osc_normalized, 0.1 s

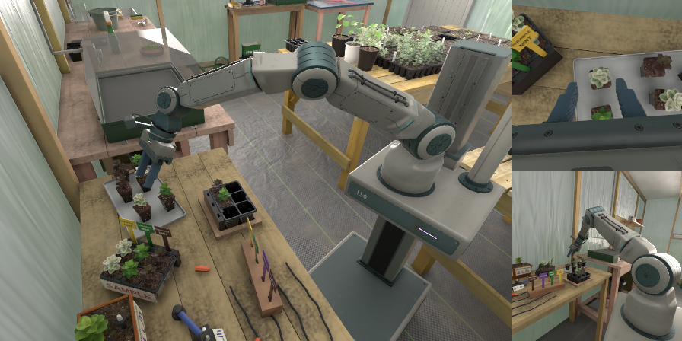R 662 -460 153, 53 -4 -84, -9 -100 0, 48. Camera 861 200 682, -53 -57 -63, -74 67 1

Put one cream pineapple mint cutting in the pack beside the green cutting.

[0.015, -0.001, -0.043, 0.001, -0.001, -0.014, 0.12]
